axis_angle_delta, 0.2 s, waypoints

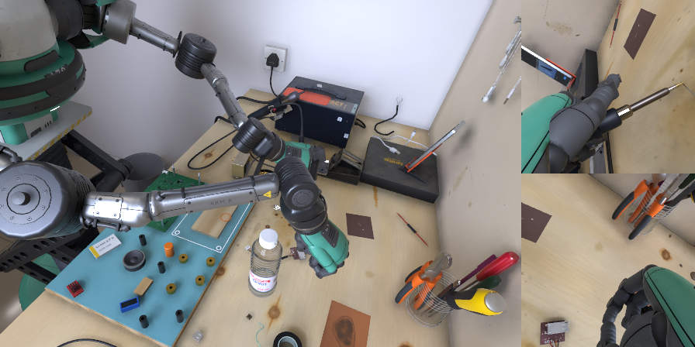R 689 -149 64, -23 19 -96, 96 -14 -25, 0, tips 17 40 106, 20 51 108, 7 44 69, -10 41 61, -22 40 55. L 657 121 36, 17 50 -85, -98 6 -17, 0, tips 66 -95 79, 22 -46 76, 5 -43 70, -12 -40 63, -29 -44 58. Base. Camera 618 -517 558, -9 76 -64, 98 18 7

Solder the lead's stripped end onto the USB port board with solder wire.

right position: 0.0 0.0 -0.1; rotation: 0.35 -0.10 0.93 0.7; thumb: 0.1 0.1 -0.1; index: 0.0 -0.2 -0.1; middle: 0.0 -0.1 0.0; ring: 0.0 0.0 0.0; little: 0.0 0.0 0.0
left position: -0.1 0.1 0.0; rotation: 0.43 0.83 0.36 0.1; thumb: -0.2 0.0 0.1; index: 0.1 -0.1 -0.4; middle: 0.0 -0.2 -0.4; ring: 0.0 -0.2 -0.4; little: 0.0 0.0 -0.1
base: 0.0 0.0 0.0
